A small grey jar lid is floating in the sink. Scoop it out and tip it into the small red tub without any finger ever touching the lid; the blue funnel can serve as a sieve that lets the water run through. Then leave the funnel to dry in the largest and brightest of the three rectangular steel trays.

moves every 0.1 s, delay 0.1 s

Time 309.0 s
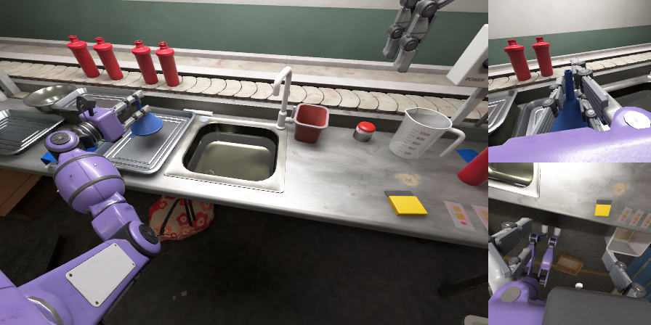C547 R574532323500600500598500482128e618490254 L410593400543499590589487457019e440613286

L496520500
L498516500
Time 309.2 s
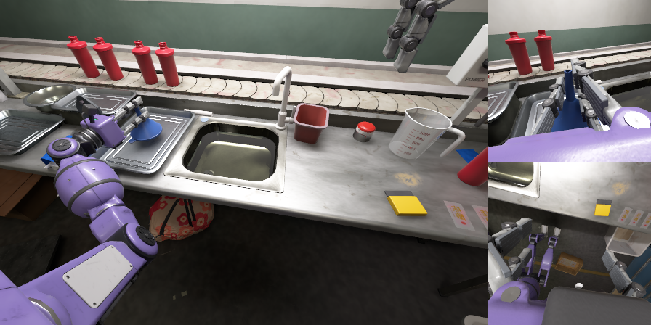C547 R572531329500600500598500482128e617489260 L405598405543499590590486458019e437612290

L499511500
L500509500
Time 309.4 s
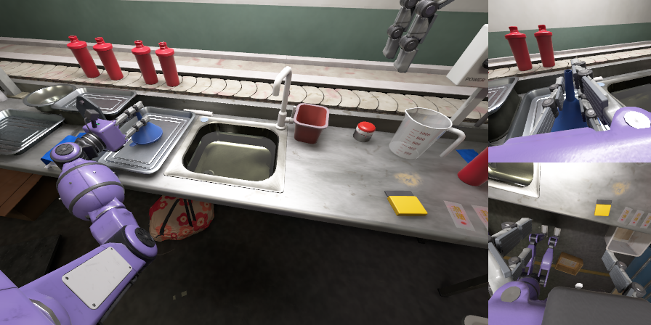C547 R572531329500600500598500482128e617489260 L405601405542500591590486458019e437613289

L501506500
L501504500
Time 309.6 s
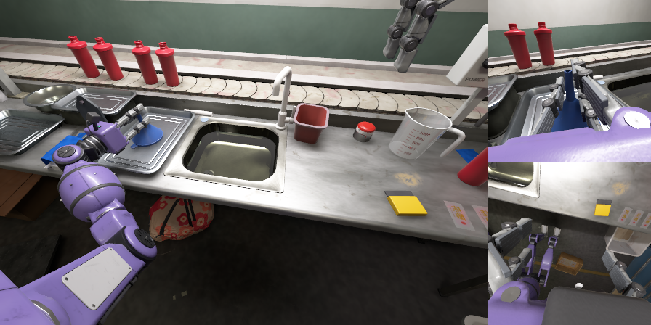C547 R572531329500600500598500482128e617489260 L405603405542500591590486458019e437613289

L500502500
hold
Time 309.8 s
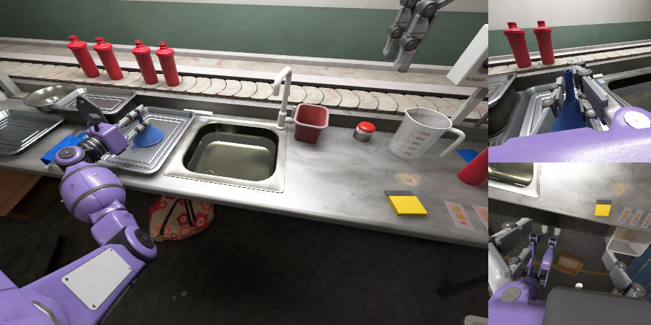C547 R572531329500600500598500482128e617489260 L405604405542500591590486458019e437613289

hold
L500500500500500500532
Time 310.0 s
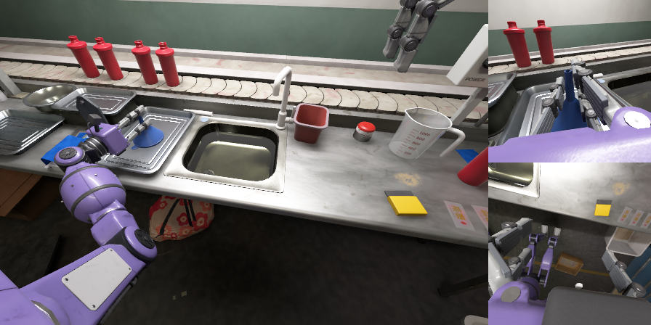C547 R572531329500600500598500482128e617489260 L405605405542500591590486458019e437613289

L500499500500500500540
L499496497500500500540
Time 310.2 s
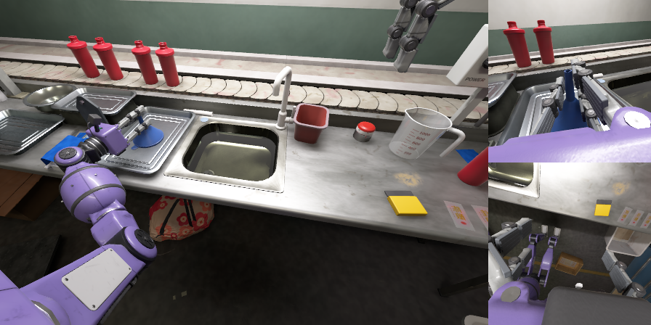C547 R572531329500600500598500482128e617489260 L405605405542500591590486458019e437613289

L497492493500500500540
L495487489500500500540
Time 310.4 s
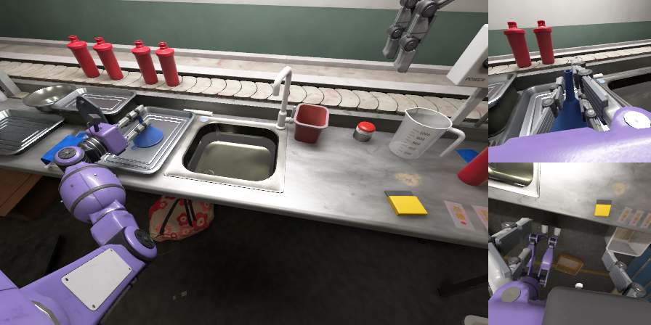C547 R572531329500600500598500482128e616489260 L405604405542500591590486458022e437613288

L493481486500500500540
L492474483500500500536
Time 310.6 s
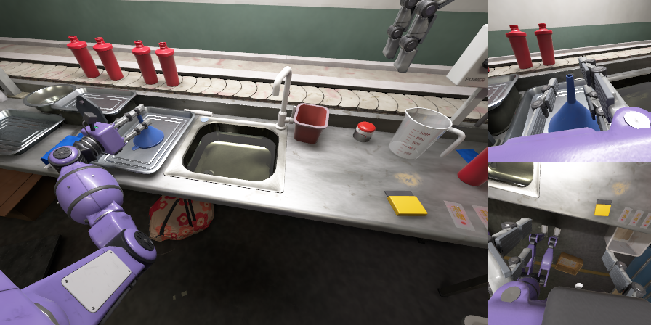C547 R572531329500600500598500482128e616489260 L404601402542500591590486458055e437614287

L491468481501500500540e496501498
L491464481501500500540e495499501
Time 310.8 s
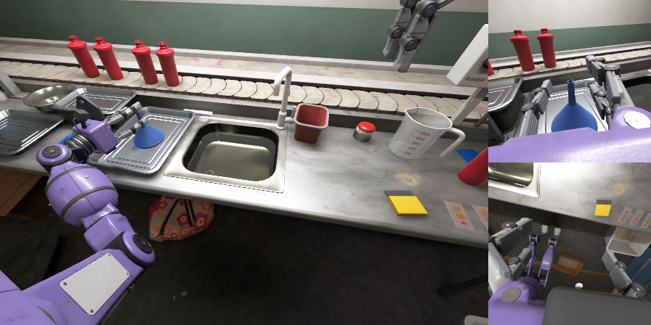C547 R572531329500600500598500482128e616489260 L402596398542500591590486458077e436615286

L492463482500501500533e492497502
L493468485
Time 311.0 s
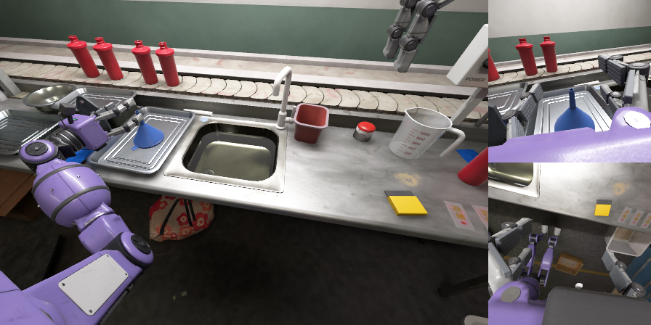C547 R572531329500600500598500482128e617489260 L400588394542500591590486459114e435615286

L494476489
L497487495
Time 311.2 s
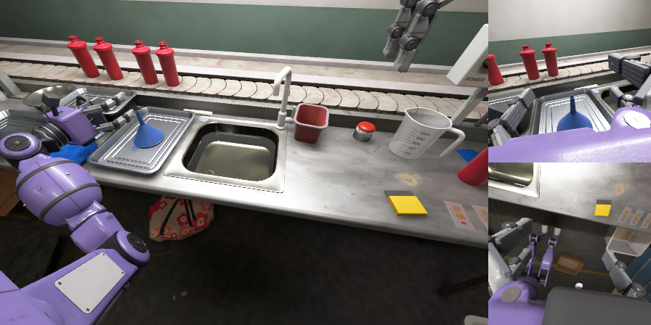C547 R572531329500600500598500482128e616489260 L398580391542500591590486458128e433614286

hold
hold
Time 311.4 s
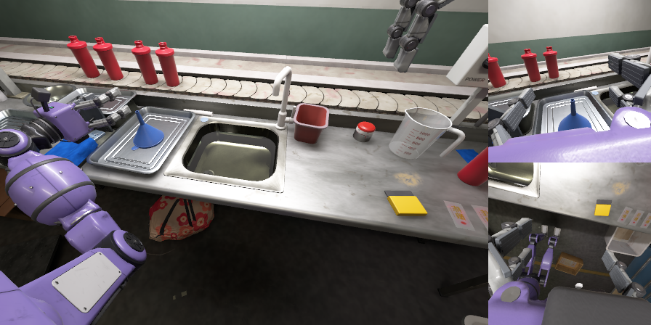C547 R572531329500600500598500482128e617489260 L398577389542500591590486458128e432613287

L500500500
hold
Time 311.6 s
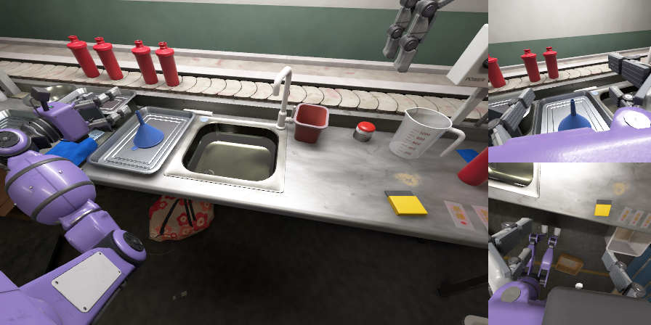C547 R572531329500600500598500482128e616489260 L398577389543500590590486458128e432613287

hold
hold
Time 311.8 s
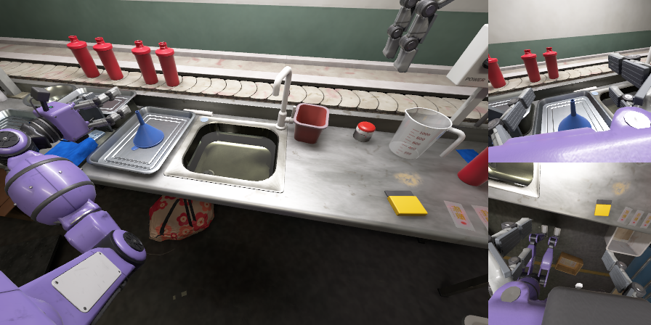C547 R572531329500600500598500482128e617489260 L398577389543500590590486458128e432613287

hold
hold
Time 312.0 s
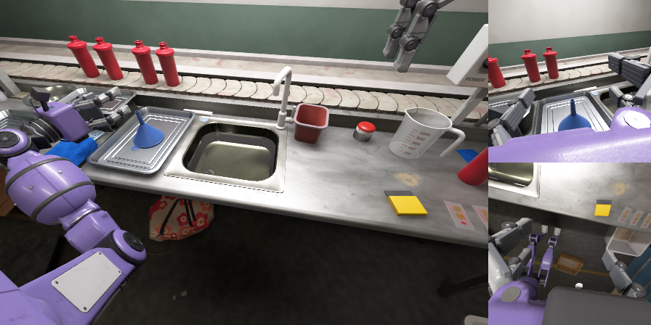C547 R572531329500600500598500482128e616489260 L398577389543500590590486458128e432613287

hold
hold
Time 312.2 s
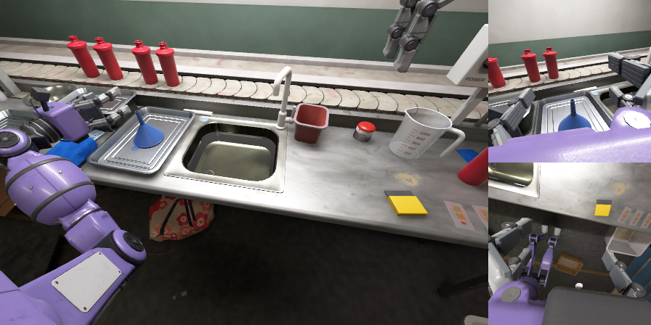C547 R572531329500600500598500482128e616489260 L398577389543500590590486458128e432613287

hold
hold
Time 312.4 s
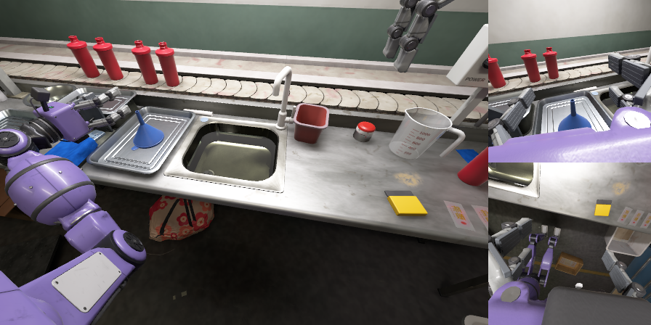C547 R572531329500600500598500482128e616489260 L398577389543500590590486458128e432613287

hold
hold
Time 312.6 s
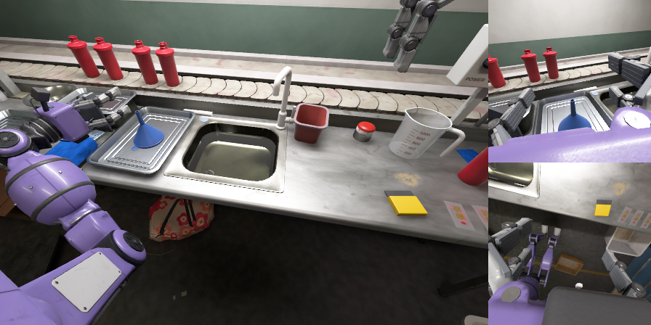C547 R572531329500600500598500482128e616489260 L398577389543500590590486458128e432613287

hold
hold
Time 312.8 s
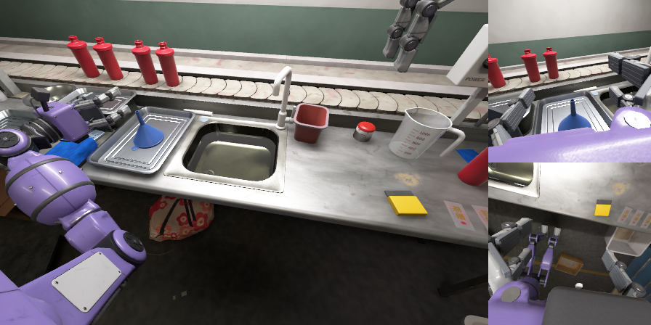C547 R572531329500600500598500482128e616489260 L398577389543500590590486458128e432613287

done
